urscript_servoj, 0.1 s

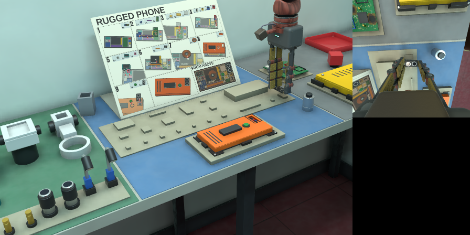R joints -16 29 27 104 -1 19 101, 513 133 51, 0 -1 -100, -99 -11 0, 41. Torso joints 256. Camera -375 778 545, 83 -29 -48, -36 -93 -6
servoj([-0.2728, 0.5144, 0.4693, 1.8186, -0.0246, 0.3370, 1.7544])
rq_move(177)
set_torso([0.256])

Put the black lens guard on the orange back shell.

servoj([-0.3533, 0.4775, 0.4778, 1.8550, 0.0112, 0.3286, 1.8018])
rq_move(180)
